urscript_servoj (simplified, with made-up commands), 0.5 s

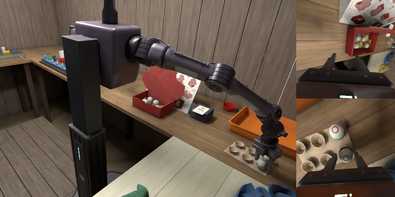R joints 61 74 -105 40 -42 25 94, 371 -735 47, 17 -8 -98, -39 -92 0, 55. L joints 76 73 -86 102 -68 21 120, 447 269 199, 0 -50 -87, 1 -87 50, 60. Torso joints 818. Base. Camera -549 -746 698, 70 57 -44, 65 -75 6
right: servoj([1.0655, 1.2906, -1.8246, 0.7059, -0.7255, 0.4299, 1.6426])
right: rq_move(127)
left: servoj([1.3311, 1.2795, -1.4954, 1.7738, -1.1782, 0.3624, 2.0992])
left: rq_move(115)
set_torso([0.818])
set_base([0.000, 0.000, 0.0000])

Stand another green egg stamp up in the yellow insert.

right: servoj([1.0412, 1.2850, -1.8175, 0.7031, -0.6996, 0.4303, 1.6558])
right: rq_move(134)
set_base([0.000, 0.000, 0.0003])
